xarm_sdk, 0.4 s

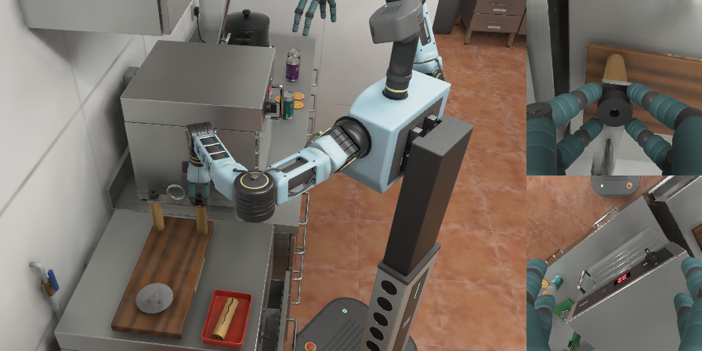R 349 -14 594, 0 0 -100, 0 100 0, 112, tips 19 -66 131, 19 66 131, -19 66 131, -19 -66 131. L 395 425 182, 6 4 -100, -68 73 -1, 20, tips 18 18 131, 19 -18 131, -19 -18 131, -19 18 131. Base. Camera -480 1130 1178, 51 -58 -64, -74 -67 1
right.set_servo_cartesian([348.6, -13.7, 593.9, -180.0, -0.1, 179.9])
right.set_gripper_position(850)
right.move_thumb(18.6, -65.8, 131.2)
right.move_index(18.6, 65.7, 131.2)
right.move_middle(-18.6, 65.7, 131.2)
right.move_ring(-18.6, -65.7, 131.2)
left.set_servo_cartesian([395.2, 424.7, 182.4, -179.2, 3.9, -137.0])
left.set_gripper_position(155)
left.move_thumb(18.3, 18.4, 131.2)
left.move_index(18.6, -18.2, 131.1)
left.move_middle(-18.6, -18.3, 131.3)
left.move_ring(-18.6, 18.0, 131.4)
base.move(0.0, 0.0, 0.0)

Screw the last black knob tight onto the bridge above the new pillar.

right.set_servo_cartesian([348.8, -13.5, 593.8, -179.9, 0.0, 179.9])
left.set_servo_cartesian([395.1, 425.0, 182.5, -180.1, 4.0, -144.2])
left.set_gripper_position(64)
left.move_thumb(18.3, 13.5, 131.2)
left.move_index(18.6, -9.8, 131.1)
left.move_middle(-18.6, -10.7, 131.3)
left.move_ring(-18.6, 7.9, 131.4)
base.move(-0.2, 0.0, 0.0)
